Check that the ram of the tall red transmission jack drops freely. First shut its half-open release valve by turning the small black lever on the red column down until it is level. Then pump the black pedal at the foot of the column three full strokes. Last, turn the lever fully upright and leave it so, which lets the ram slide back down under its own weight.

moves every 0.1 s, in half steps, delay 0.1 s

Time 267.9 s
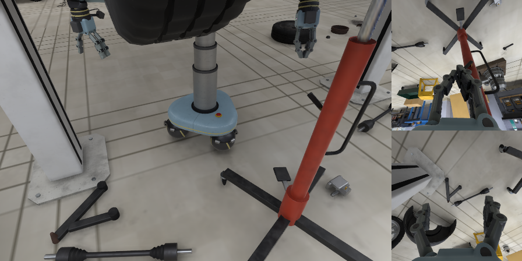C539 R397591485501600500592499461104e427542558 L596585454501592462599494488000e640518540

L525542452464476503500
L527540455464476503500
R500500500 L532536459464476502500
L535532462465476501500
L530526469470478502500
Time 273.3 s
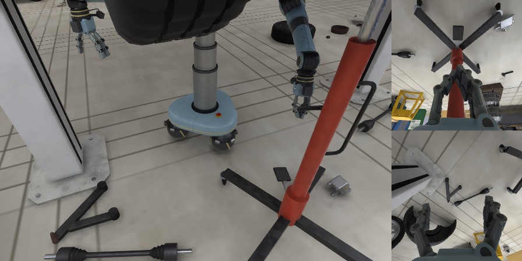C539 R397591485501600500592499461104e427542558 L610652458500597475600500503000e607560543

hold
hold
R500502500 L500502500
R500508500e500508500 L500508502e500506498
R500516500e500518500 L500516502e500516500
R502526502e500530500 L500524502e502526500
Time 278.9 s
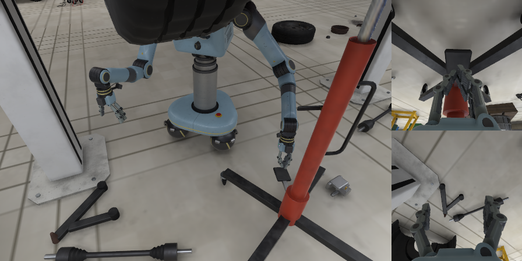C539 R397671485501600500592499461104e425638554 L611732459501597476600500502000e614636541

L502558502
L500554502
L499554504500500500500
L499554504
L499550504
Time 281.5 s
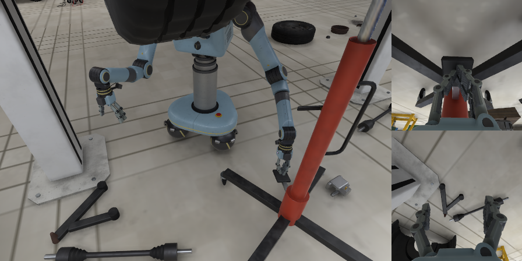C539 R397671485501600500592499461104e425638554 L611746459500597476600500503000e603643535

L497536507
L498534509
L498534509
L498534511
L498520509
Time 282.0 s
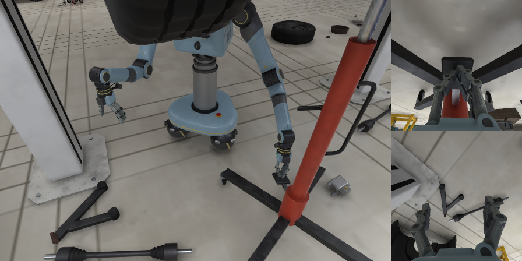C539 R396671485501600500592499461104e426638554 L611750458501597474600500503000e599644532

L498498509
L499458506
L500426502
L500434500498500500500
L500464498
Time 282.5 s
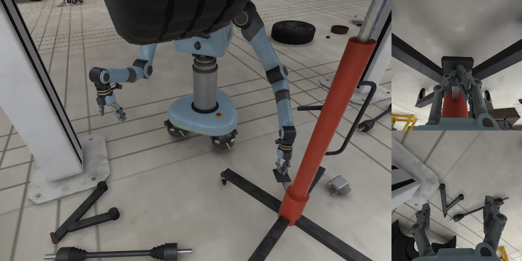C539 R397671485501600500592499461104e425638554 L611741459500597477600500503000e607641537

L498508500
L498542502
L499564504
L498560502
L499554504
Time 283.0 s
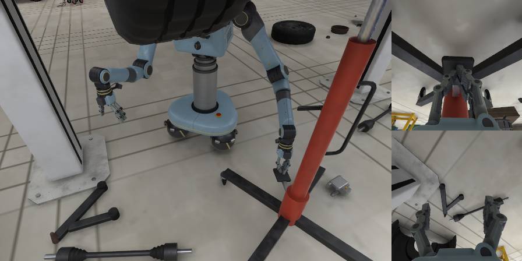C539 R397671485501600500592499461104e425638554 L611743459500597475600500503000e605642537

L499544504
L499536506
L500534508
L498532511
L498536511
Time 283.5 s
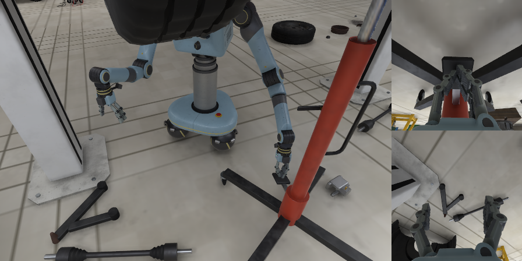C539 R396671485501600500592499461104e426638554 L611750458501597474600500503000e599644532

hold
hold
hold
hold
L500506510
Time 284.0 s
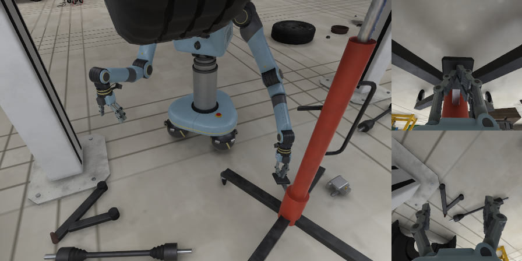C539 R396671485501600500592499461104e426638554 L611750458501597474600500503000e599644532

L502474508
L503434505
L504408497498498498500
L500398482489494494500
L493396469480488492500
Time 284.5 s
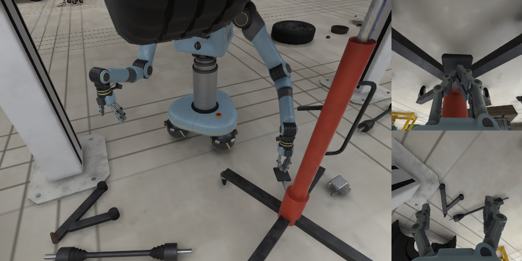C539 R397671485501600500592499461104e425638554 L612736458502597475600499504000e610639539

L489402457473484487500
L490412453468480486500
L490416451468478484500
L490414453468478484500
L490410453466478483500
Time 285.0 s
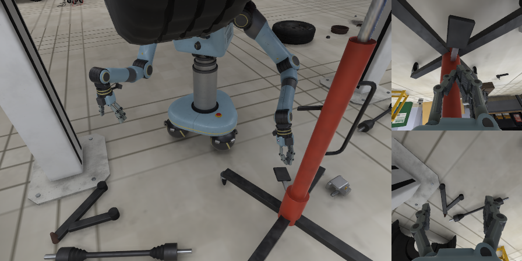C539 R397671485501600500592499461104e425638554 L609713447518588455597491520000e619632543

L491408455466478483500
L489408457466478485500
L489406459466478485500
L490404463466478483500
L491402465466478483500
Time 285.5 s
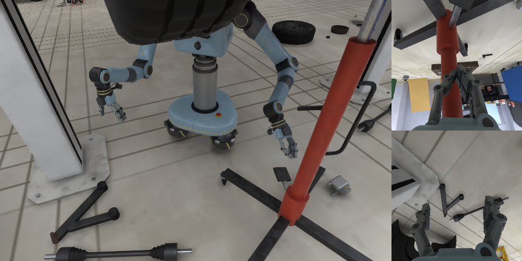C539 R397671485501600500592499461104e425638554 L607691437538569438590486541000e618633542

L490402469466478483500
L490400471466478483500
L488398474466478483500
L487398478466478485500
L486398481466478485500
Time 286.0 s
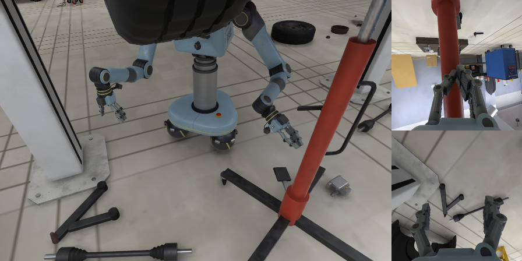C539 R397671485501600500592499461104e425638554 L604668429558544431579488560000e609639539

L486398482466476483500
L487396484466476483500
L485400489468478482500
L486416493472482485500
L489438496480486490500
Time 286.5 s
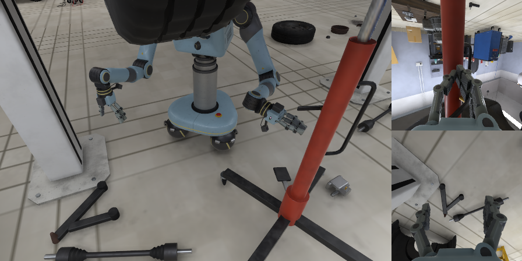C539 R397671485501600500592499461104e426638554 L600644425574517435566496575000e595646532

L494462499487492495500
L498478500491496496500
hold
L500496500
L500498500500500500500
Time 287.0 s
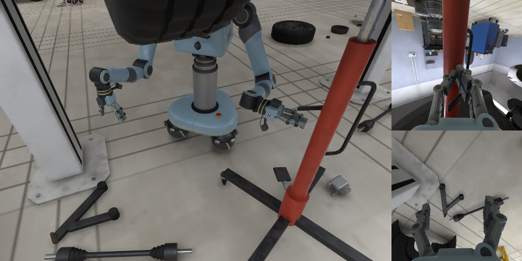C539 R397671485501600500592499461104e426638554 L599637424578508438562500579000e589648529

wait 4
L500498502
hold
hold
hold
L496480501
L492460500
L485446499
L482446500
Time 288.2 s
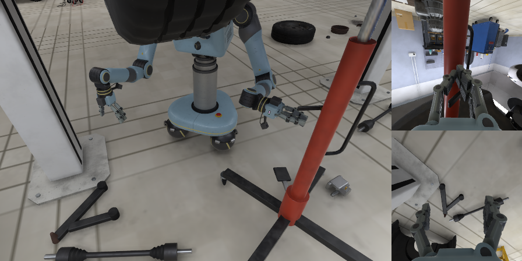C539 R397671485501600500592499461104e425638554 L598633424578509438562500579000e589647528

L478448501
L480444500
L490438502
L506434507498500498500
L522438506
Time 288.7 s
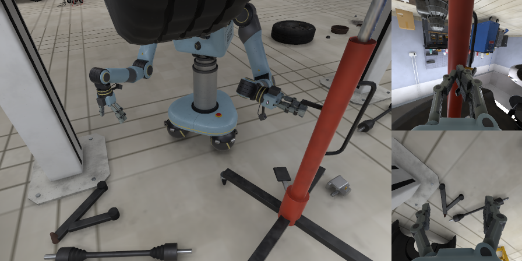C539 R397671485501600500592500461104e426638554 L595621423578510438562500578000e587646522

L530440506
L536448507
R500498502 L540452506
L542458506
L540462506
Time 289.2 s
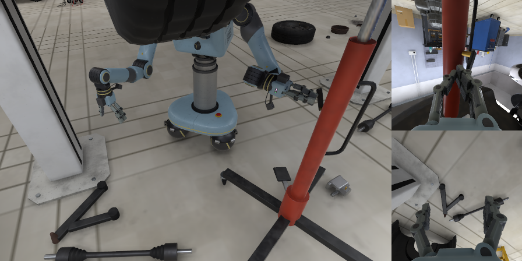C539 R397671485501600500592499461104e425638554 L601610423578510438562500578000e598637518

L534476507
L528486506
L517496505
L513496503
R502498500 L513496505
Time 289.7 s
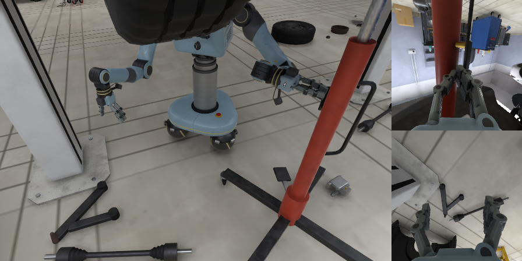C539 R396671485501600500592499461104e425638554 L607605424577509437563500578000e609629517

R504498499
hold
L513496503
hold
hold
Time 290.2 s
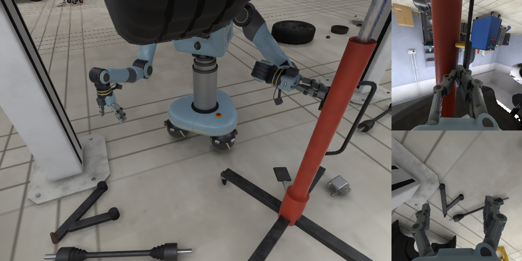C539 R397671485501600500592499461104e426638554 L607605424577509437563500578000e609629517

R498496502 L517496503
L521496504
hold
hold
hold
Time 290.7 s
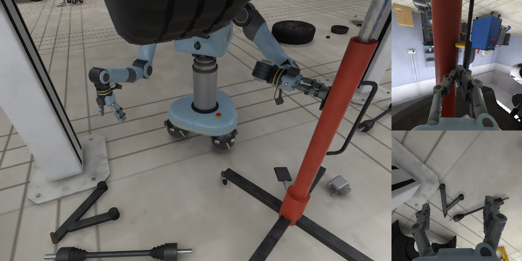C539 R396671485501600500592499461104e425638554 L608605424577509437563500578000e611628518

hold
hold
R502498502 L513496501
L511496502
L493498508
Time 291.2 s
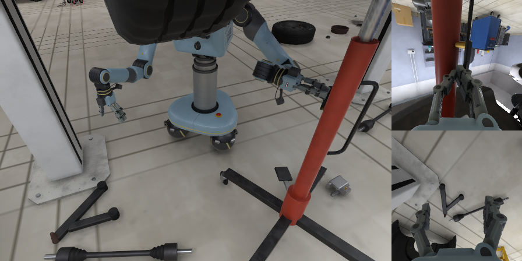C539 R397671485501600500592499461104e425638554 L609605424578509438563500578000e611628518

L475498516
L465506536498498498500
L466512552498500498540
L473520565497500496540
L476520570497500496540
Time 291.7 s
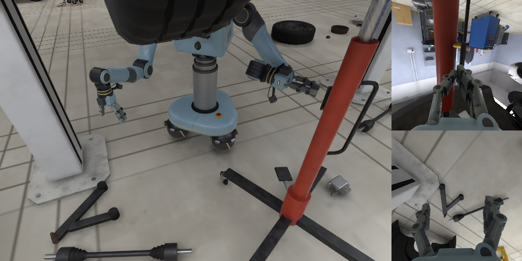C539 R397671485501600500592499461104e426638554 L603606432578508438562501578004e606634521

L478522572497498496540
R500498500 L482520571497498496540
R502498500 L487518566498498498540
L491516553498498498540
L494508532500498498539
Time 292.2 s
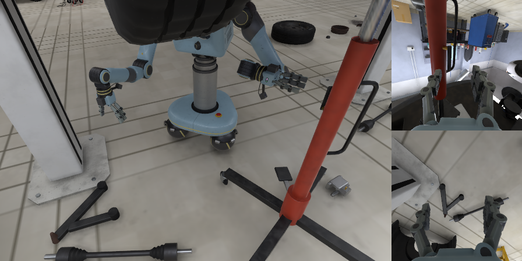C539 R397671485501600500592499461104e425638554 L598611449578504438562501578072e606640533

L497504513
L500500502500500500500
L500500500
hold
hold
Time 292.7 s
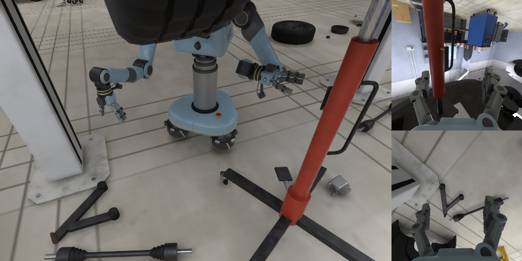C539 R397671485501600500592499461104e426638554 L597612451578504438562500579104e605642537

hold
hold
hold
hold
hold
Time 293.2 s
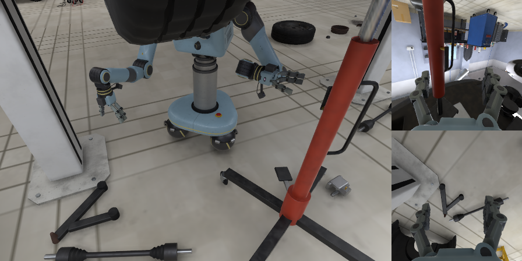C539 R397671485501600500592499461104e426638554 L597612451578504438562500579104e605642537

hold
hold
hold
hold
hold
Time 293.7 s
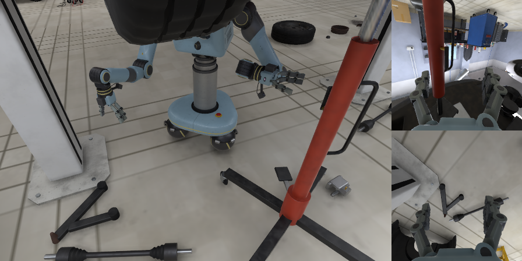C539 R397671485501600500592499461104e426638554 L597612451578504438562500579104e605642537

done
